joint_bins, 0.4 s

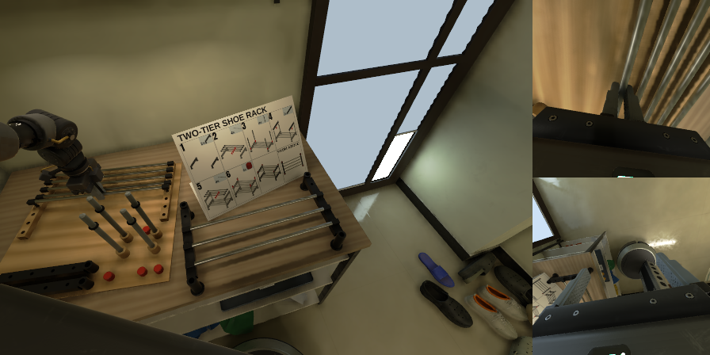R joints 151 59 -133 126 -84 30 -155, 383 -419 394, 0 0 -100, -84 -54 0, 110. L joints 81 59 -122 50 -55 20 21, 474 674 50, 0 0 -100, 93 37 0, 11. Torso joints 840. Head 13 49. Camera 127 18 702, 63 14 -76, 22 -98 0

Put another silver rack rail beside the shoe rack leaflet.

126 127 128 127 129 127 128 255 172 161 136 219 92 85 165 0 129 128 128
